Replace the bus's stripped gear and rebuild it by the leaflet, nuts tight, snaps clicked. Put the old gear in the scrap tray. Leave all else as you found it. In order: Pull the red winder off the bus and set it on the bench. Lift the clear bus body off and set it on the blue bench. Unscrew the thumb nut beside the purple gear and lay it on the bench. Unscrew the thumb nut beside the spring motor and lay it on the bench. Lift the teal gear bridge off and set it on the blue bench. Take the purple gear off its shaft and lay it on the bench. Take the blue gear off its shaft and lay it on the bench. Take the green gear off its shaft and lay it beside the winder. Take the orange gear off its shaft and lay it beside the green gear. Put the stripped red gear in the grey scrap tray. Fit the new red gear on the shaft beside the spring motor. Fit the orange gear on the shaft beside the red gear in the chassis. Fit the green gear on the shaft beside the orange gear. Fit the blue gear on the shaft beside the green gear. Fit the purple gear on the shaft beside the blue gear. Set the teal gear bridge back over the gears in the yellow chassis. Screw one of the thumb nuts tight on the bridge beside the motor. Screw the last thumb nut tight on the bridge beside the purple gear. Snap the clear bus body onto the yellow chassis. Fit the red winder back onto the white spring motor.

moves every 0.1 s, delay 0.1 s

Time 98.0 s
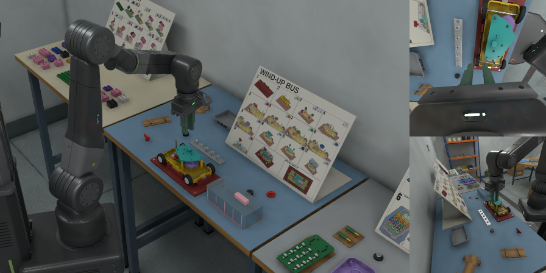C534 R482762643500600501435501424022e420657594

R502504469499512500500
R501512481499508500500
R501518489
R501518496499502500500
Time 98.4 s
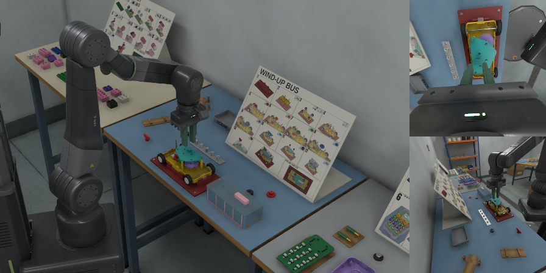C534 R482765631499600500423500436022e418655588

R500514499500501499500
R499508500
R499503499500499500478
hold
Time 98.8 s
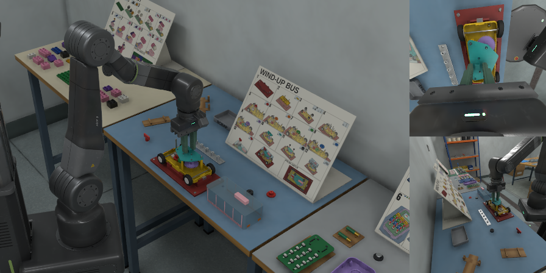C534 R483770630500600500423500437022e420656590

R500500500500500500500
hold
hold
hold
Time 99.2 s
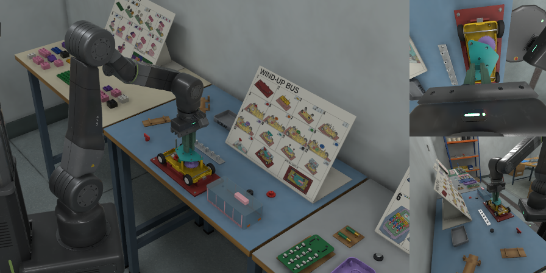C534 R483771631500600500423500436011e421656590

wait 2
R499493499
R499485499
R499473500
R500466503
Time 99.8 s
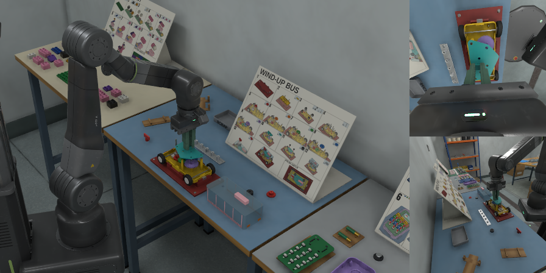C534 R483766630500600500423500436011e419656589

R504470513
R509480526
R514491542
R517497553
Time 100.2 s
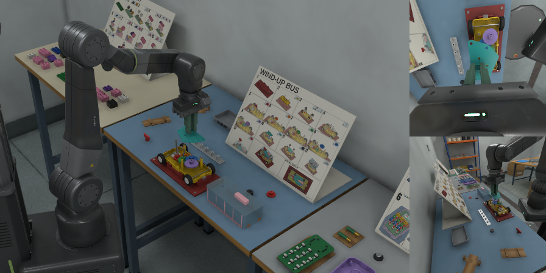C534 R485755638500600500423500436011e417655588

R519500560
R520500561
R520500560
R519503558
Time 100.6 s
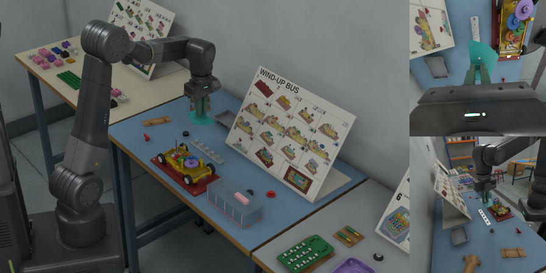C534 R493755664500600499423499436011e428661605

R517514552
R514527542
R508543525
R503553511
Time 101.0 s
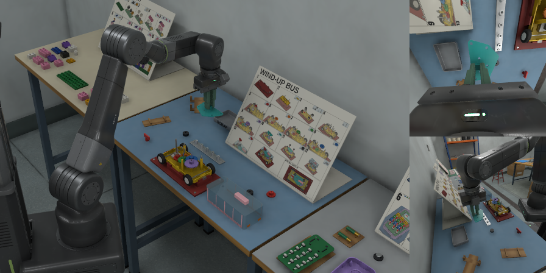C534 R500764685500600499423499436011e437672622

R500554501
R499547499
R499532498
R500518498
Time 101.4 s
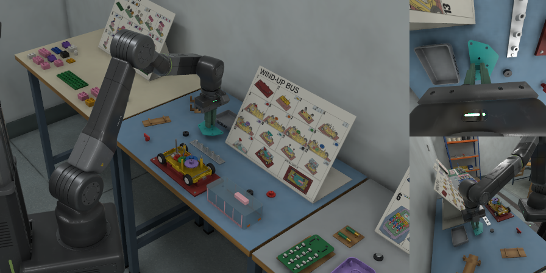C534 R500785687500600500423500436011e442679630

R500507498
R499502499500500500511
R499500499
hold
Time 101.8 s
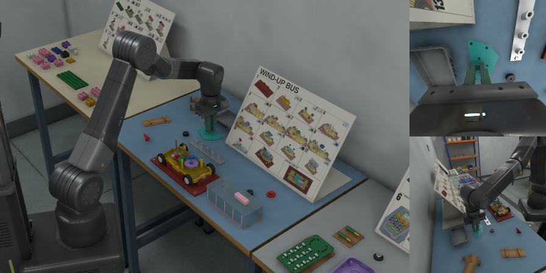C534 R500789686500600500423500436011e443681632

hold
hold
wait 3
R500489499
R500477499
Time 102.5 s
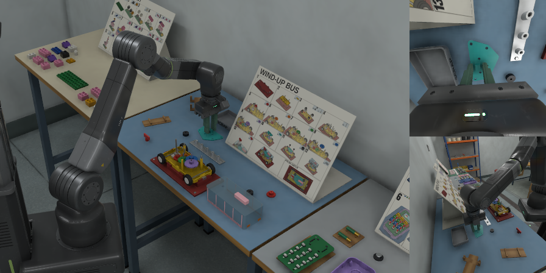C534 R500789686500600500423500436022e443681632

R499460498
R498450494
R495452481500501500500
R491463466
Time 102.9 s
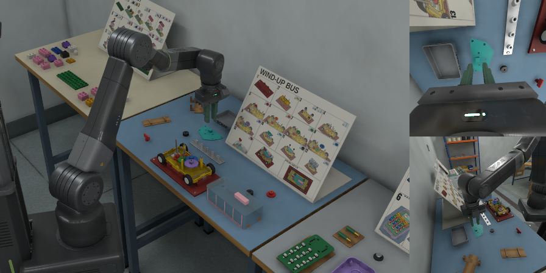C534 R500774686500600500423500436022e440676627

R488478452500502500500
R486490444500502500500
R485497440500502500500
R485499439500502500500
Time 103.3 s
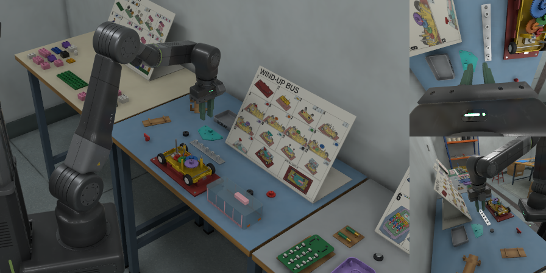C534 R496764667500600500421500438022e433665611

R485500437500502500500
R485500437499502500500
R485499439499503500500
R486499444
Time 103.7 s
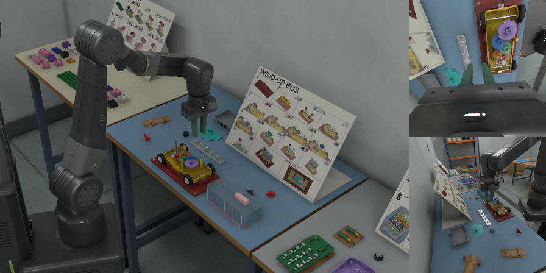C534 R490764641500600501420501441022e424658595

R489502455500502500500
R492507467
R496516480
R498523491
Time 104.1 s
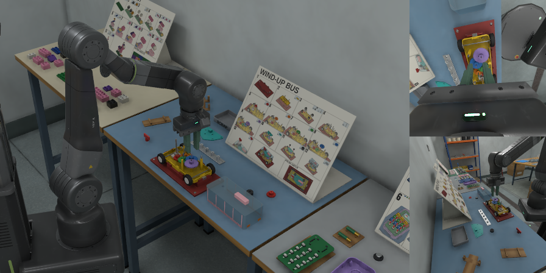C534 R485765621500600501418501443022e417655584

R499522497
R500515499
R500508500
R500503500500500500478
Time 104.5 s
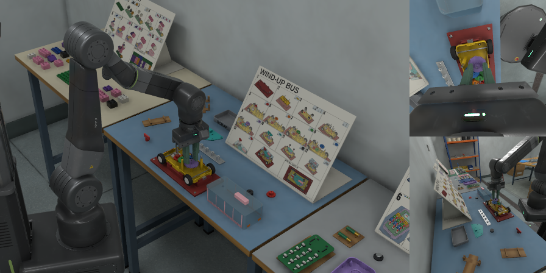C534 R485773619500600501418500443022e421656587

hold
R500500499
hold
hold
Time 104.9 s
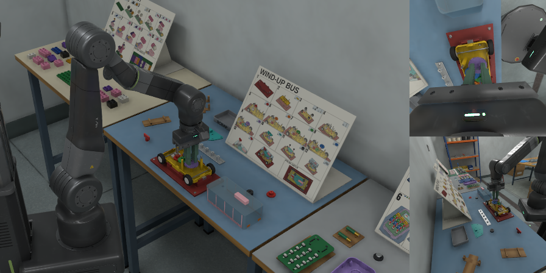C534 R485774619500600501418500443012e421656587

hold
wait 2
R499491499
R500481500
R504472500
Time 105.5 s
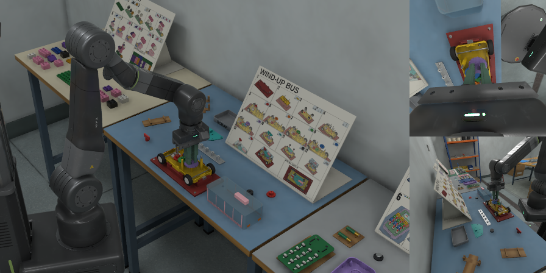C534 R485773619500600501418500443012e421656587

R510471502
R522479506
R534491510
R545498514
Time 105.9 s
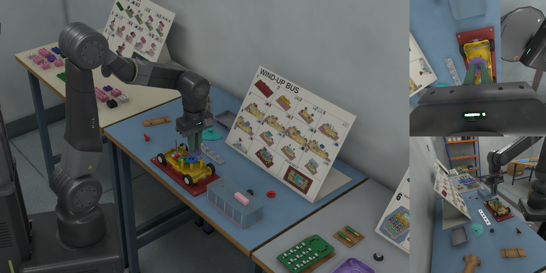C534 R490762620500600501418501443012e419655585

R551502515
R549510514
R542520512
R527533508
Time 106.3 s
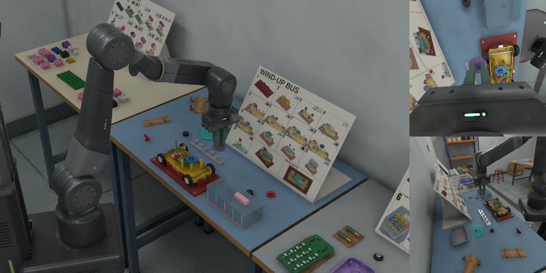C534 R510764626499600500418500443012e435661594

R514543504
R504545501
R500540500
R499527499
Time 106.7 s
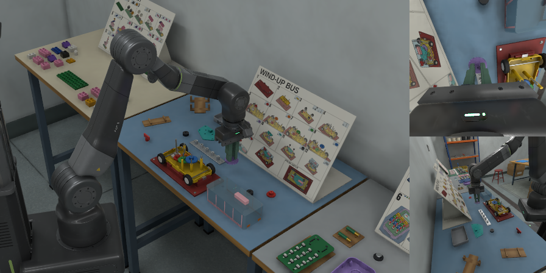C534 R518780629500600500418500443012e448668602

R499515499
R499507499
R499503500500500500510
R499500500500500500509
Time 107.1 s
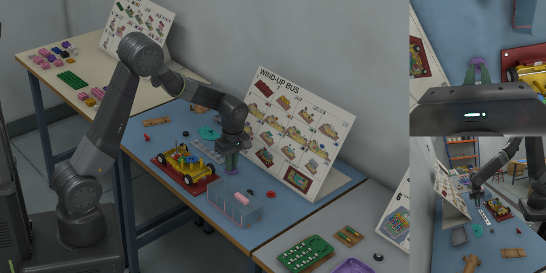C534 R518789629500600500418500443012e451670604

hold
hold
hold
hold
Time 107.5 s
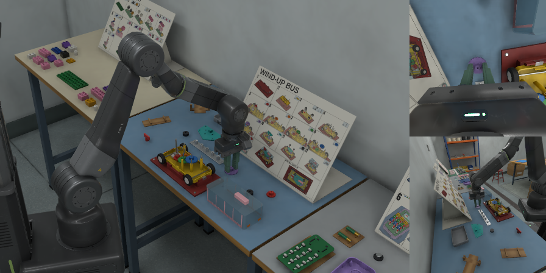C534 R518789629500600500418500443021e451670604

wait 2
R500491499
R499480499
R498465499
R496455499
R487452499500498500500
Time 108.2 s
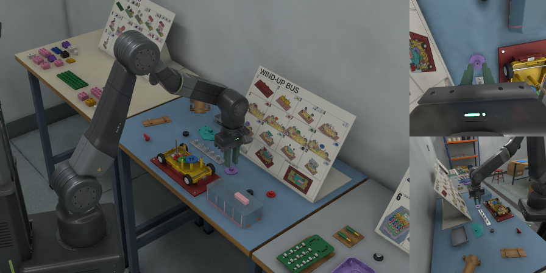C534 R518781629500600500418500443021e448668602

R475459498499497500500
R462473496500495500500
R453487495500494500500
R450495495500493500500
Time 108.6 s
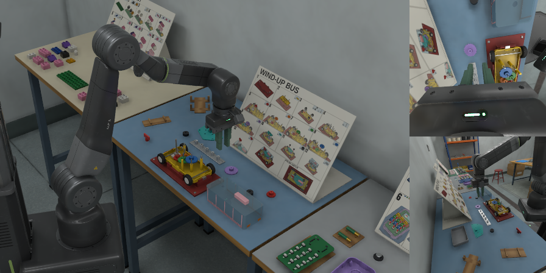C534 R508765628501600500420501440021e434660595

R453500496500493501500
R462505496500495501500
R473511497500497500500
R485518499500498500500
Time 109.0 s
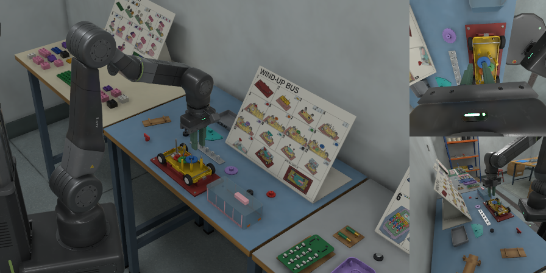C534 R489764626500600500426500432021e421656588

R494523500
R499521500
R500514499
R500507499
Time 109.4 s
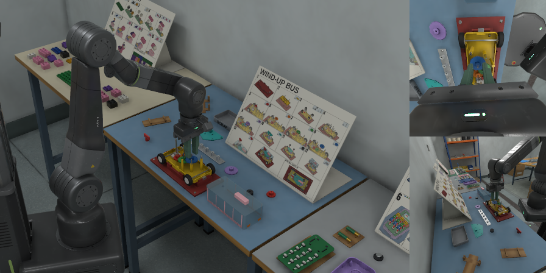C534 R485773626500600500428500431021e422656590

R499503499
hold
hold
R500499500500500500479
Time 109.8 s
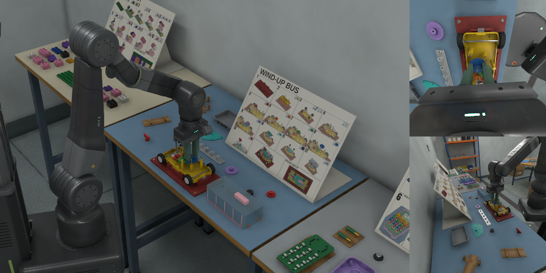C534 R485775626500600500427500431021e423657591

hold
hold
R500500499
hold
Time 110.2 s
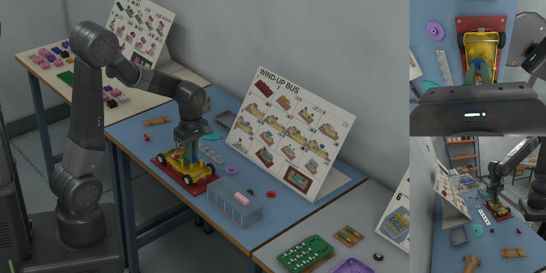C534 R485775626500600500427500431012e423657591

hold
hold
R499489499
R500478499
R504469498
